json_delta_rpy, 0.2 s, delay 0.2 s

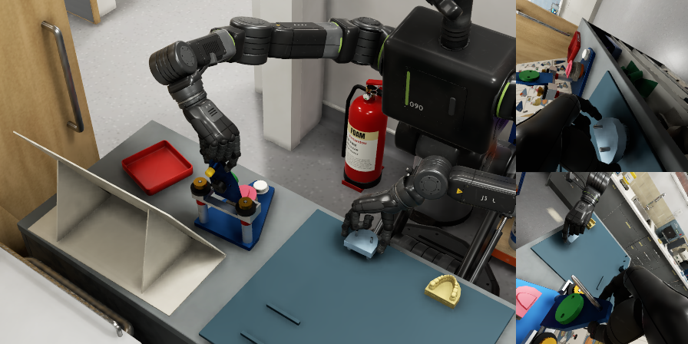R 614 -226 229, 17 1 -99, -8 100 0, 20, tips 15 23 124, 15 70 125, 6 45 63, -10 43 56, -22 42 51. L 473 43 42, 42 2 -91, -4 100 0, 48, tips 14 -4 124, 15 -90 125, 6 -44 64, -10 -42 56, -22 -41 51. Base. Camera 1465 540 1293, -57 -45 -69, -60 80 -2

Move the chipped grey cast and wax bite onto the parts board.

{"right": {"grip": 0.05}, "left": {"position": {"x": -7.7, "y": -15.1, "z": 22.9}, "grip": 0.58, "middle": {"middle_x": 0.0, "middle_y": 0.2, "middle_z": 3.7}, "ring": {"ring_x": 0.1, "ring_y": 2.2, "ring_z": 1.5}, "little": {"little_x": 0.8, "little_y": 0.9, "little_z": 3.4}}}
